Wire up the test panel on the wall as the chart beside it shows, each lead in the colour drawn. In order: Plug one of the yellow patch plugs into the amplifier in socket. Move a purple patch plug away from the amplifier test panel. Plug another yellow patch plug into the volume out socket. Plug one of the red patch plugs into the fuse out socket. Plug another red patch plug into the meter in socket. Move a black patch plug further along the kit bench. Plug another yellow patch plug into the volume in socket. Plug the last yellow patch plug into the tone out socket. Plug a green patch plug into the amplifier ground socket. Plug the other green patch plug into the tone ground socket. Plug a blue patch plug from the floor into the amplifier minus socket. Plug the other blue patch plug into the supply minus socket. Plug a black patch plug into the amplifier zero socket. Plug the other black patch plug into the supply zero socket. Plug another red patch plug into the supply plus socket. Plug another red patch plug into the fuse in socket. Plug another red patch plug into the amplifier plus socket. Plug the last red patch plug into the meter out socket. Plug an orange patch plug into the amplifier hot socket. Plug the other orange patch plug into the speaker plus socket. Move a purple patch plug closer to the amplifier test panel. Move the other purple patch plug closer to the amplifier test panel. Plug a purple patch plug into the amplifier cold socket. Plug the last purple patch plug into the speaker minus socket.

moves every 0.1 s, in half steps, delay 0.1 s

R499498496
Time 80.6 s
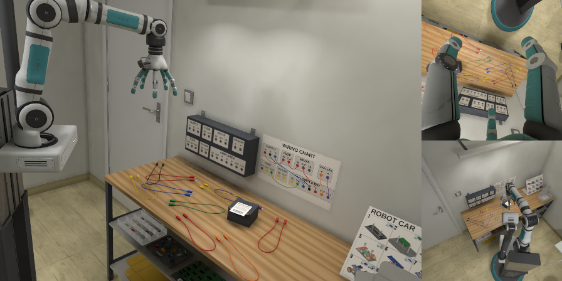C520 R449577608500600500483500598158t500410647i585472647m553573647r447573647l415472647e362508554

B503499504
B509497513
B518493526
B527490539
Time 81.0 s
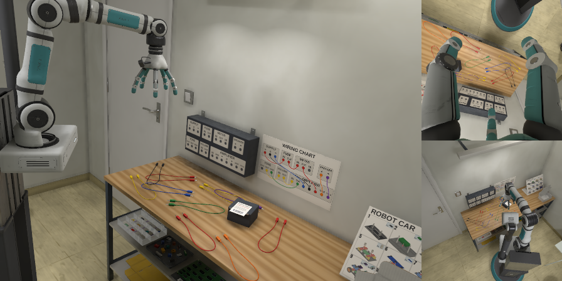C520 R449577612500600500479500598158t500410647i585472647m553573647r447573647l415472647e366508555

B535488550
B541486559
B546485566
B549484570
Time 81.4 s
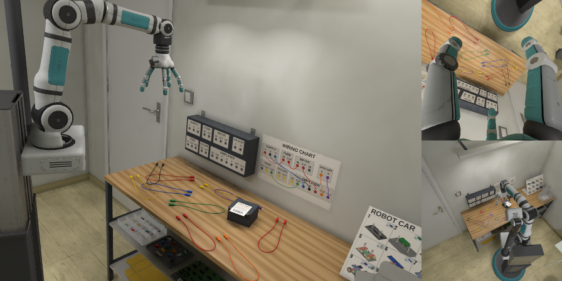C520 R455577628500600500462500592158t500410647i585472647m553573647r447573647l415472647e382508558

B550484572
B549485571
B546485568
B542486563
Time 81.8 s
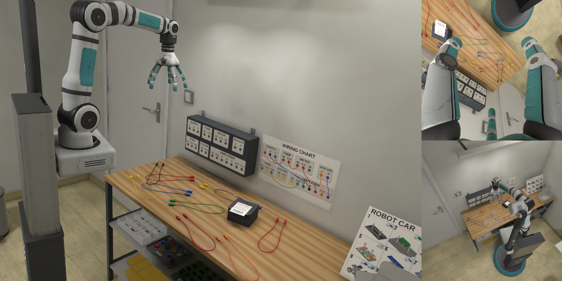C520 R457577651500600500442500582158t500410647i585472647m553573647r447573647l415472647e401508565

B537488555
B530490544
R497498497 B522492532
B514495520
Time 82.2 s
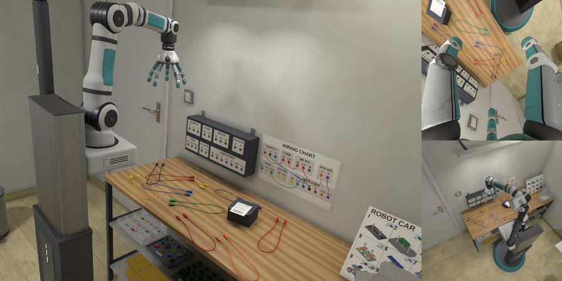C520 R455577665500600500431500573158t500410647i585472647m553573647r447573647l415472647e412508572

hold
hold
hold
hold
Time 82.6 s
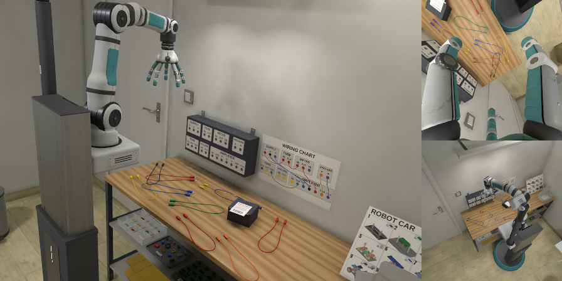C520 R454577666500600500430500572158t500410647i585472647m553573647r447573647l415472647e413508573

hold
hold
hold
hold
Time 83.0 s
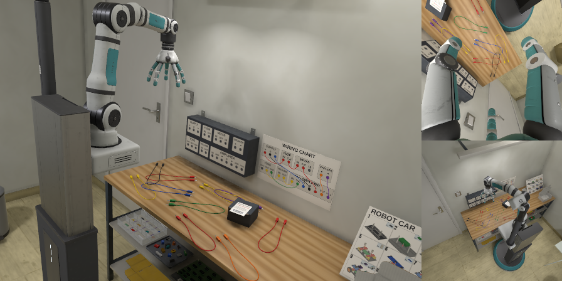C520 R455577666500600500431500572158t500410647i585472647m553573647r447573647l415472647e413508573

R502500495503500501500
R515506488508504505500t500504500i496501500m498497500r502497500l504501500
R532516477518508513500t500507500i493502500m496494500r504494500l507502500
R554526467529512519500t500510500i491503500m494492500r506492500l509503500
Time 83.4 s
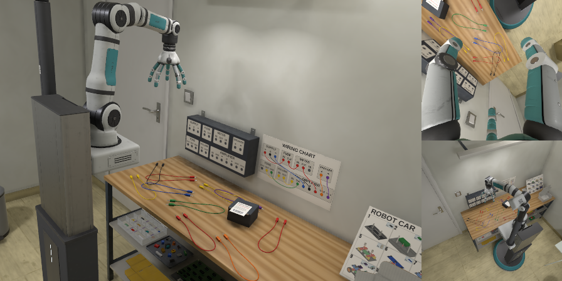C520 R458579665495600507433492574156t500414647i581473647m551570647r449570647l419473647e413507571

R568532459539518519500t500510500i490503500m494492500r506492500l510503500
R579540453546524515500t500509500i490503500m494491500r506491500l510503500
R586542450550530509500t500506500i490504500m494491500r506491500l510504500
R592542450549536501500t500505500i490504500m494491500r506491500l510504500
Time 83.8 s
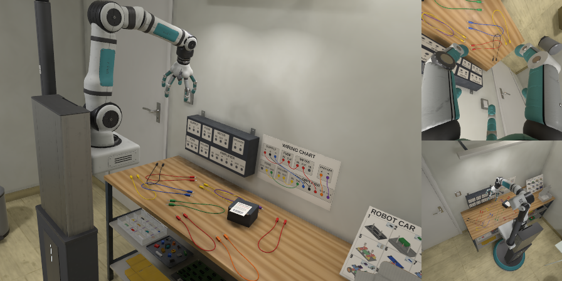C520 R475588657487590541449458575131t500426647i569477647m543559647r457559647l431477647e411507563

R596544449547542493500t500505500i490504500m493491500r507491500l510504500
R598548448540546487500t500506500i490503500m493491500r507491500l510503500
R601550445532548482500t500507500i489503500m493491500r507491500l511503500
R605550443521550477500t500508500i489503500m493491500r507491500l511503500
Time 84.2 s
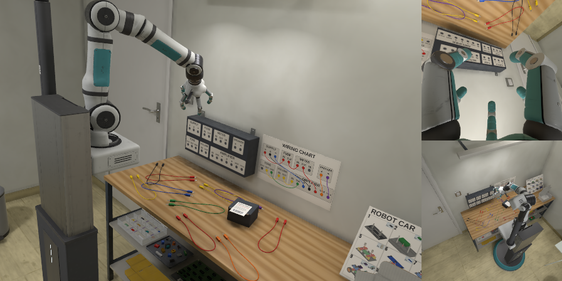C520 R498598646513573567470438573109t500433647i558481647m535548647r465548647l442481647e410507562

R605552443510550475500t500509500i489503500m493491500r507491500l511503500
R593550446499544479500t500509500i489504500m493491500r507491500l511504500
R578544451492538486500t500509500i489504500m493490500r507490500l511504500
R556532466492528490500t500509500i489504500m493490500r507490500l511504500
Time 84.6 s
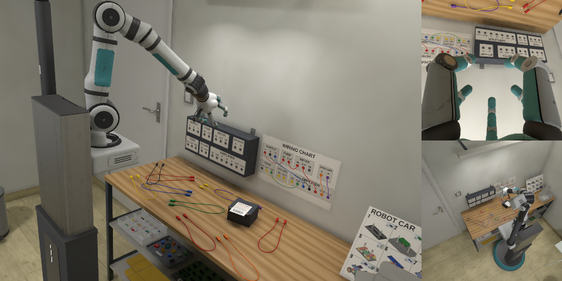C520 R520609634545567559487440579084t500444647i545486647m527538647r473538647l455486647e416507564

R535520478493516494500t500510500i489504500m493490500r507490500l511504500
R515508490496508495500t500510500i488504500m493490500r507490500l512504500
Rt500511500i492502500m496495500r504495500l508502500
Rt500511499i494502499m496495499r504495499l506502499
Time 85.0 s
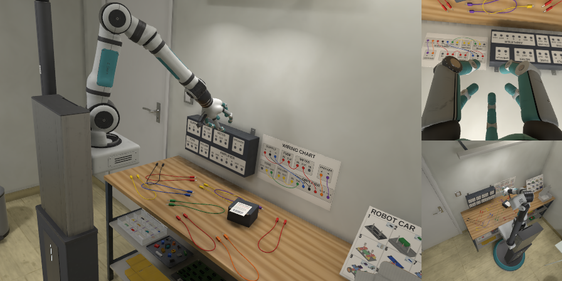C520 R525612631552567553491443582058t500456647i532490647m519527647r480527647l468490647e419507565

Rt500511499i496501499l504501499
Rt500511500
Rt500509497i485505494m491487494r509487494l515505494
Rt500499500i499500500m500499500r500499500l501500500
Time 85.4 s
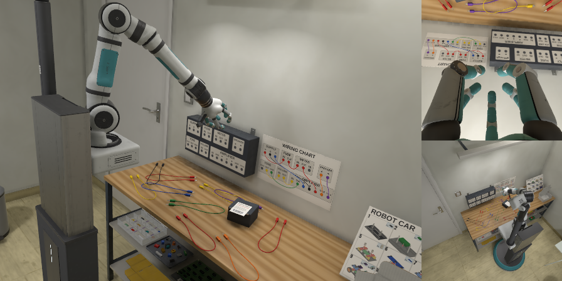C520 R525612631552567553491443582041t500469646i526491646m516523646r484523646l474491646e419507565

R499496498t500500501r499501501
Rt500504499i497501499m498497499r502497499l503501499
Rt500519492i478507488m486481488r514481488l522507488
Rt500501500i503499501m501502501r498502501l498499501
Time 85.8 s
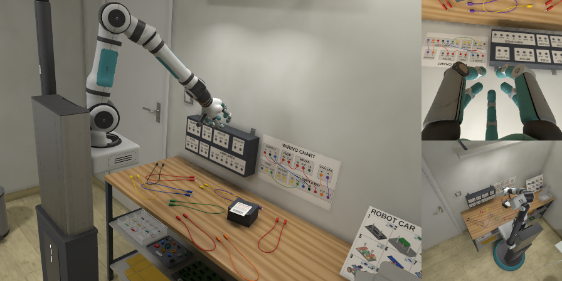C520 R525611631552567553491443582027t500475644i519494643m512516643r488516643l481494643e419507565

Ri509497504l491497504
R499506503499502503500
R497518510497508508500
R496534519495516510500
